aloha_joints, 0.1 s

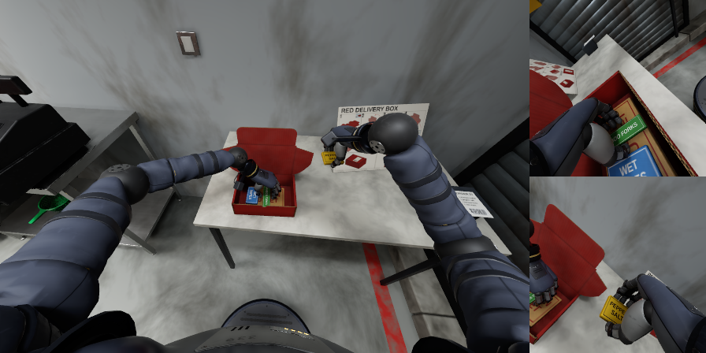R joints 47 36 -31 124 35 -97 39, 540 -170 284, 17 3 -99, 98 14 17, 40, tips 14 18 124, 20 73 125, 4 73 125, -13 73 122, -27 69 109. L joints 70 24 -93 71 107 -48 -56, 552 23 41, 0 0 -100, 0 100 0, 38, tips 15 -20 124, 21 -73 125, 4 -73 125, -12 -74 122, -27 -76 109. Torso joints 737. Base. Camera 128 5 645, 66 4 -75, 6 -100 0
[1.214, 0.418, -1.621, 1.242, 1.861, -0.839, -0.978, 0.40, 0.015, -0.020, 0.124, 0.021, -0.073, 0.125, 0.004, -0.073, 0.125, -0.012, -0.074, 0.122, -0.027, -0.076, 0.109, 0.813, 0.623, -0.548, 2.158, 0.609, -1.696, 0.676, 0.42, 0.014, 0.018, 0.124, 0.020, 0.073, 0.125, 0.004, 0.073, 0.125, -0.013, 0.073, 0.122, -0.027, 0.069, 0.109, 0.737, 0.000, 0.000, 0.000]

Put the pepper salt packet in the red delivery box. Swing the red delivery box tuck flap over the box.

[1.218, 0.420, -1.619, 1.247, 1.860, -0.842, -0.973, 0.40, 0.015, -0.020, 0.124, 0.021, -0.073, 0.125, 0.004, -0.072, 0.125, -0.012, -0.074, 0.122, -0.028, -0.076, 0.109, 0.813, 0.623, -0.548, 2.158, 0.609, -1.696, 0.676, 0.27, 0.014, 0.032, 0.121, 0.021, 0.065, 0.124, 0.004, 0.069, 0.124, -0.013, 0.070, 0.121, -0.027, 0.069, 0.109, 0.737, 0.000, 0.000, 0.000]
